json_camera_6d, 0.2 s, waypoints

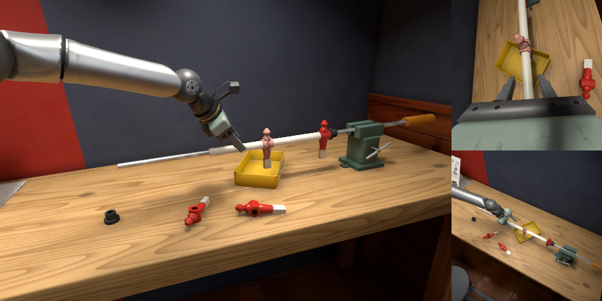R 34 -25 743, 57 56 60, 26 58 -78, 50. Base. Camera 383, -7 -94 -35
{"arm": {"position": [0.034, -0.025, 0.743], "rotation": [0.779, -0.600, -0.184, 0.260, 0.575, -0.775], "gripper": 0.050}, "base": [0.000, 0.000, 0.000]}

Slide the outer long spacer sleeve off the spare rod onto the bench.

{"arm": {"position": [0.044, -0.016, 0.753], "rotation": [0.778, -0.599, -0.190, 0.259, 0.581, -0.771], "gripper": 0.050}, "base": [0.000, 0.000, 0.000]}
